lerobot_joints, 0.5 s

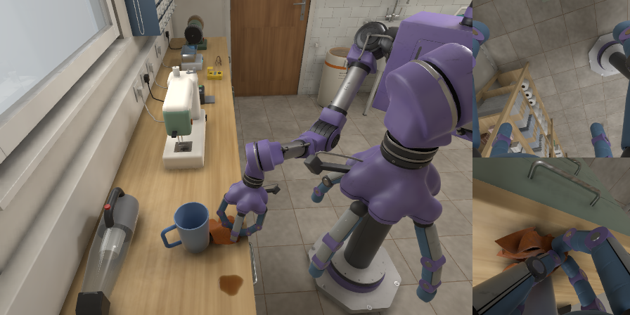R joints 33 0 79 36 -113 8, 745 -258 16, 35 -1 -94, 82 48 30, 0, tips 0 13 171, 15 0 172, 1 31 175, -17 0 168. L joints 91 -14 23 117 151 -153, 765 72 341, 0 0 -100, -24 -97 0, 195, tips 0 110 179, 110 0 179, 0 -110 179, -110 0 179. Camera 1115 113 748, -55 -54 -64, -70 71 -1
{"right_j1.pos": 33.4, "right_j2.pos": -0.5, "right_j3.pos": 79.3, "right_j4.pos": 35.8, "right_j5.pos": -112.8, "right_j6.pos": 8.1, "right_grip.pos": 0, "right_thumb_x.pos": 0.0, "right_thumb_y.pos": 13.4, "right_thumb_z.pos": 171.5, "right_index_x.pos": 14.7, "right_index_y.pos": -0.1, "right_index_z.pos": 172.3, "right_middle_x.pos": 0.8, "right_middle_y.pos": 31.1, "right_middle_z.pos": 175.4, "right_ring_x.pos": -16.7, "right_ring_y.pos": -0.5, "right_ring_z.pos": 167.5, "left_j1.pos": 91.0, "left_j2.pos": -14.3, "left_j3.pos": 23.1, "left_j4.pos": 117.4, "left_j5.pos": 151.5, "left_j6.pos": -152.5, "left_grip.pos": 100, "left_thumb_x.pos": 0.0, "left_thumb_y.pos": 109.8, "left_thumb_z.pos": 178.8, "left_index_x.pos": 109.9, "left_index_y.pos": 0.0, "left_index_z.pos": 178.8, "left_middle_x.pos": 0.0, "left_middle_y.pos": -109.9, "left_middle_z.pos": 178.8, "left_ring_x.pos": -109.9, "left_ring_y.pos": 0.0, "left_ring_z.pos": 178.8}

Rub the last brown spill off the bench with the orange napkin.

{"right_j1.pos": 35.3, "right_j2.pos": 3.7, "right_j3.pos": 75.5, "right_j4.pos": 38.6, "right_j5.pos": -110.2, "right_j6.pos": 5.7, "right_grip.pos": 0, "right_thumb_x.pos": 0.0, "right_thumb_y.pos": 23.7, "right_thumb_z.pos": 164.1, "right_index_x.pos": -5.3, "right_index_y.pos": -0.1, "right_index_z.pos": 159.4, "right_middle_x.pos": 0.1, "right_middle_y.pos": 5.7, "right_middle_z.pos": 161.3, "right_ring_x.pos": -14.4, "right_ring_y.pos": -0.3, "right_ring_z.pos": 166.4, "left_j1.pos": 91.2, "left_j2.pos": -14.3, "left_j3.pos": 22.6, "left_j4.pos": 118.1, "left_j5.pos": 150.8, "left_j6.pos": -151.9, "left_grip.pos": 100, "left_thumb_x.pos": 0.0, "left_thumb_y.pos": 109.8, "left_thumb_z.pos": 178.8, "left_index_x.pos": 109.9, "left_index_y.pos": 0.0, "left_index_z.pos": 178.8, "left_middle_x.pos": 0.0, "left_middle_y.pos": -109.9, "left_middle_z.pos": 178.8, "left_ring_x.pos": -109.9, "left_ring_y.pos": 0.0, "left_ring_z.pos": 178.8}
